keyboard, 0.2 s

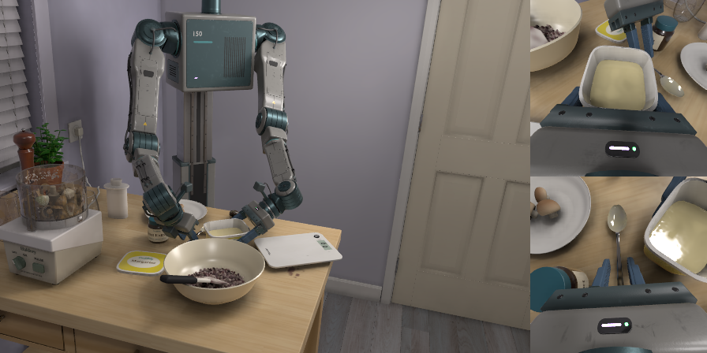R -187 668 1295, 28 79 55, 89 0 -46, 30. L -63 652 1283, -78 53 -33, -39 0 92, 98. Camera 691, 2 34 94, 100 -5 0

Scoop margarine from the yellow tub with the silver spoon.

R> f1 s1 L> x3
